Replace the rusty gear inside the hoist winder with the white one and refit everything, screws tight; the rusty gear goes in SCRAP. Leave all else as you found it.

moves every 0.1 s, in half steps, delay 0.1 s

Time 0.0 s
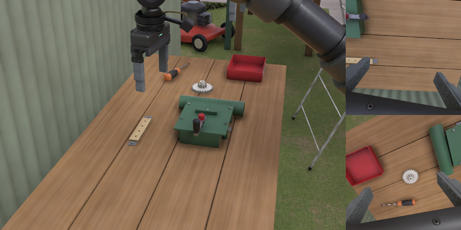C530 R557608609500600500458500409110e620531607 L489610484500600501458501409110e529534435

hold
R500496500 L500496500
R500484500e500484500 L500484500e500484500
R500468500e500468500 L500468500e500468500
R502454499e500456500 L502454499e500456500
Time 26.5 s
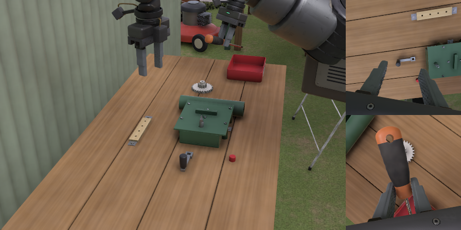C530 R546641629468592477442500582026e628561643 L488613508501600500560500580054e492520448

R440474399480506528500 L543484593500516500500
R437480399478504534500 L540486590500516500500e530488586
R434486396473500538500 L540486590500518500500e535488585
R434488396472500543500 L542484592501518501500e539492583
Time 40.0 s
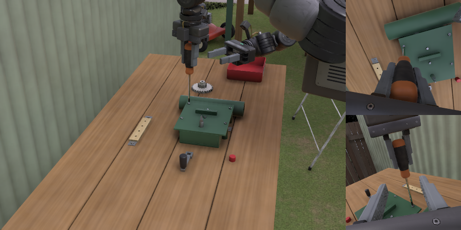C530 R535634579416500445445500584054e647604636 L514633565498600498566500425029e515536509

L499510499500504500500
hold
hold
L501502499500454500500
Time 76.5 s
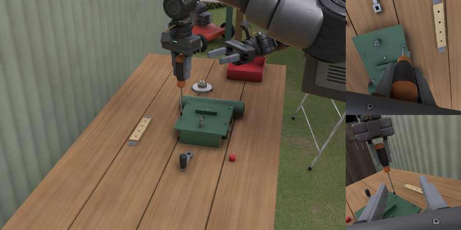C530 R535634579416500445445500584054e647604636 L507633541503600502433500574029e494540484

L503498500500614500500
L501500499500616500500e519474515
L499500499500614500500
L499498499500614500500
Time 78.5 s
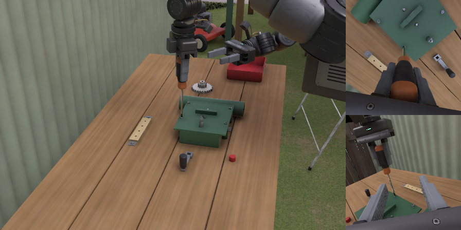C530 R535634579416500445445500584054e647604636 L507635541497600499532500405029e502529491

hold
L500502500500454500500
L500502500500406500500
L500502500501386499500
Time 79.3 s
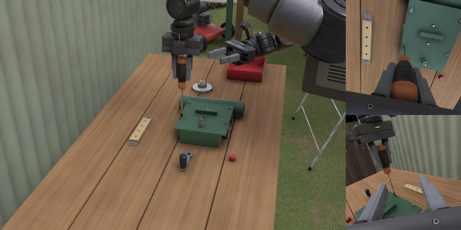C530 R535634579416500445445500584054e647604636 L508635541499600497598500481029e499535490

L501502501503384500500
L501502501503382500500e487524490
L501502501503384500500
L501502501503384500500e489520489
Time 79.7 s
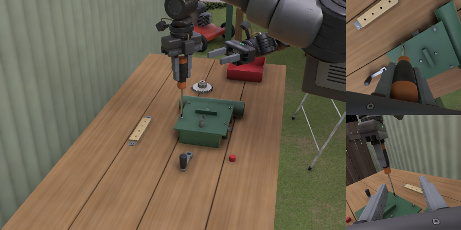C530 R535634578416500445445500584054e647604636 L508635541502600497580501560029e496541488

L500502503503384500500e491508489
L500502503501384499500
L500502503503382500500e493504490
L500502503503384500500e496502493
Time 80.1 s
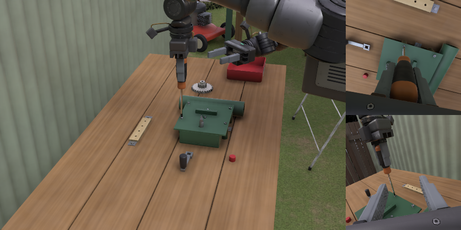C530 R535634579416500445445500584054e647604636 L508635541503600499509501600029e494544486

L499502501503384500500
L500502503503386500500e496502493
L497502503503386500500
L499502501501386501500e500496497
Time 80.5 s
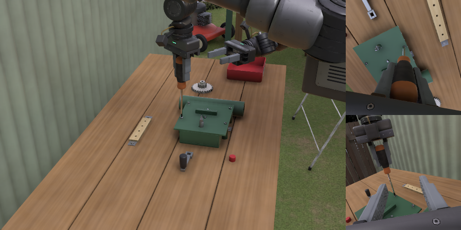C530 R535634579416500445445500584054e647604636 L508635541503600502431501573029e493544484

L499502501501386501500e501494499
L499502501501386501500
L499500501501396501500
L497494500
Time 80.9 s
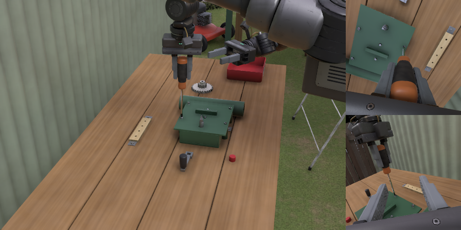C530 R535634579416500445445500584054e647605636 L508635541500600502400500499029e493544484

L497488500501502499500
L499490501500558500500
L503496500500596500500
L503498500500612500500
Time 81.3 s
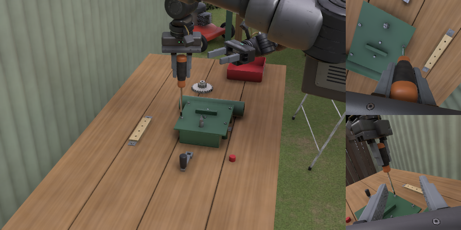C530 R535634579416500445445500584054e647605636 L508633541501600503401500512029e493544484

L501498499500614500500
L501500499500612500500
L499500499500614500500e511476508
L501498499500616500500
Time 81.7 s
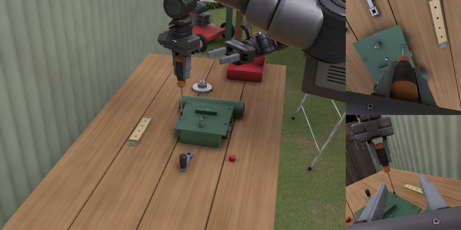C530 R535634579416500445445500584054e647605636 L508633541503600502442500581029e494541484

L501498499500616500500
L501500499500614500500e517474514
L499500499500612500500
L499498499500614500500
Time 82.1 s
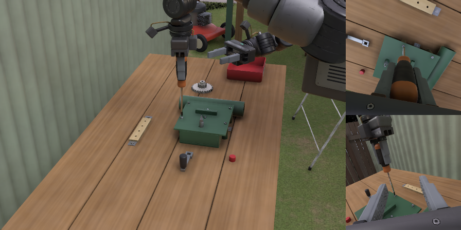C530 R535634579416500445445500584054e647604636 L508633541503600499521500598029e497536487

L499498499500614500500
L500498500500616500500e523470514
L500500500500614500500
L500498500500614500500e511488508
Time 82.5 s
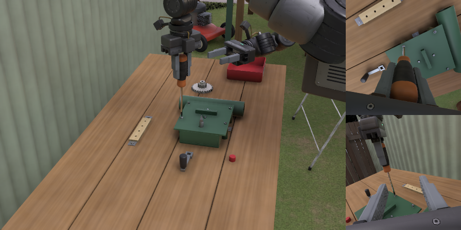C530 R535634579416500445445500584054e647604636 L508633541502600497587500549029e501530490

L499498499500614500500
L499500499500616500500e501498501
L499500499500614500500
L501500499500612500500e499502499
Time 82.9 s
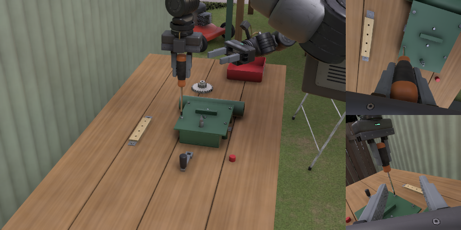C530 R535634579416500445445500584054e647604636 L507633541499600497598500478029e503528491

L500498500500614500500
L500500500500614500500e501496499
L500500500500606500500e493508496
L500506500500568500500
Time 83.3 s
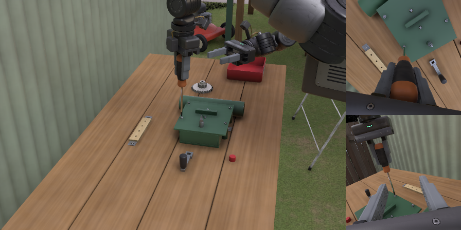C530 R535634579416500445445500584054e647604636 L507633541497600499541500409029e503527491

L499512499
L500510500
hold
L500502500500500500500
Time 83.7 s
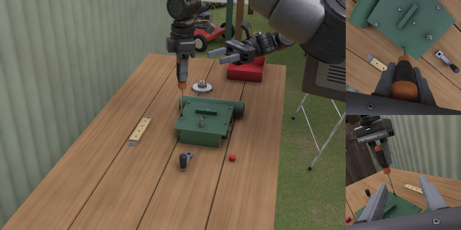C530 R535634578416500445445500584054e647604636 L507635541497600500522500402029e502529490

L500502500
L500502500500492500500
L500502500500454500500
L500502500500412500500
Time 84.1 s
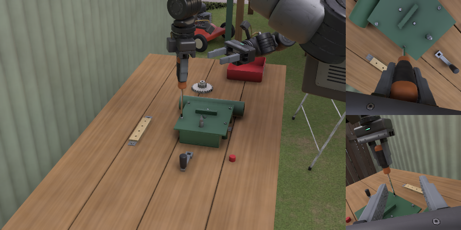C530 R535634579416500445445500584054e647604636 L507635541497600499527500404029e502529491

L500502500501390499500
L501502499501384499500
L501502499503384500500
L501502499503386500500
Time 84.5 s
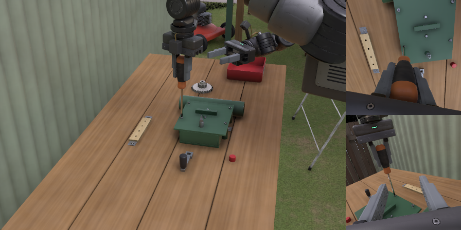C530 R535634579416500445445500584054e647604636 L507635541498600497587500450029e500534490

L500502500501386499500
L501502501501384499500
L501502501500386500500
L501502501503384500500
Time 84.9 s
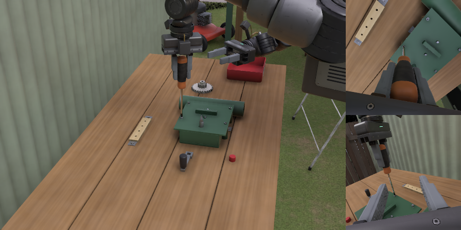C530 R535634579416500445445500584054e647604636 L508635541500600496598500519029e497540488

L501502501503386500500e490510487
L501502501503386500500e496500493
L500502503503386500500
L500502503503388500500e494504492
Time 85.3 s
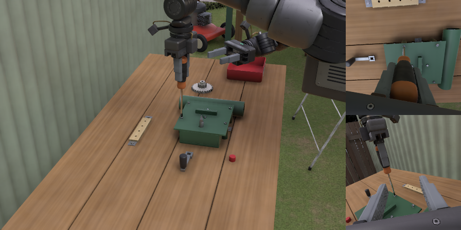C530 R535634578416500445445500584054e647604636 L508635541503600498552500586029e495542487

L500502503501386499500
L500502503503388500500e491512489
L500502503503388500500e496502493
L497502503503388500500
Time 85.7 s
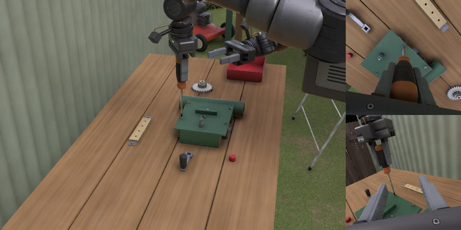C530 R535634578416500445445500584054e647605636 L508634541503600501463501593029e493544485

L497502503501386501500e496506496
L499502501501386501500e500496497
L499502501501388501500
L499502501501396501500
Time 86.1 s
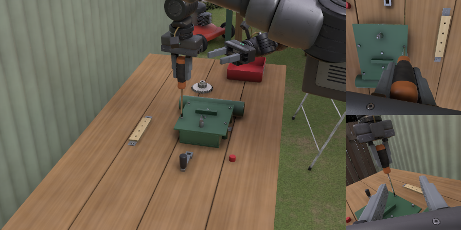C530 R535634579416500445445500584054e647604636 L508634541501600502406500535029e493544484

L497496500503438500500
L497490500503486500500
L499478501500514500500
L501472499499528501500
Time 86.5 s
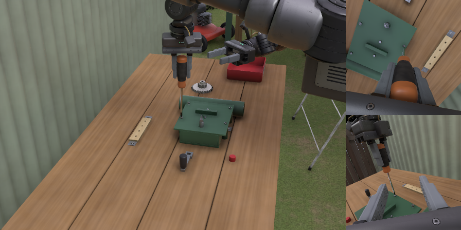C530 R535634579416500445445500584054e647605636 L507633541500600503400500501029e492545483

L507478499500542500500
L513490496500558500500
L518498493500580500500
L521500493500598500500
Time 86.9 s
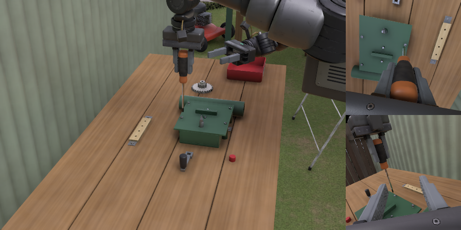C530 R535634579416500445445500584054e647604636 L509630541501600503407500537029e493542483

L524500493500606500500
L525498494500608500500e511476508
L527498493500610500500
L525498491499610501500
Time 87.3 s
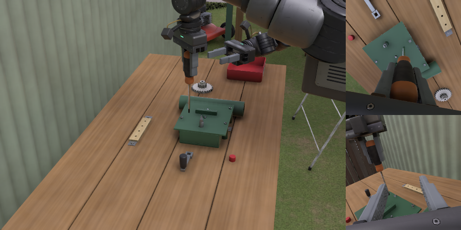C530 R535634579416500445445500584054e647604636 L514630540503600502459500591029e495538484

L525500491499610501500
L524498493499608499500e517474511
L524498493499610499500
L524498493500610500500
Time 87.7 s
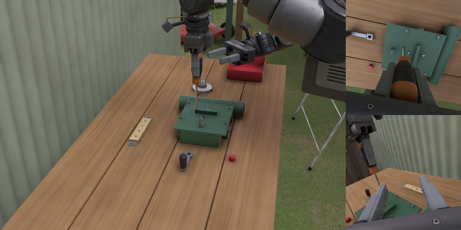C530 R535634579416500445445500584054e647604636 L520630538503600499538500593029e498534486

L524498493500608500500
L523498491500610500500
L523498491500610500500e521474513
L524500493500610500500e523472514
